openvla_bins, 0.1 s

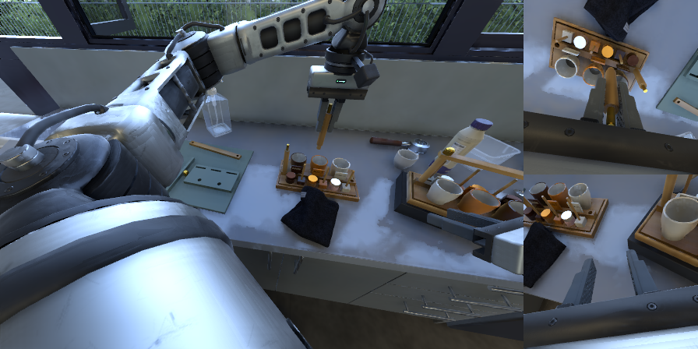R 377 88 358, -19 -16 97, 97 -16 16, 41. L 152 -118 422, 0 71 71, -99 -8 8, 15. Base. Head 48 45. Camera 439, 0 -71 -71

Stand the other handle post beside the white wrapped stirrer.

128 128 128 128 128 128 95 146 132 131 127 130 130 16 128 128 128 128 128
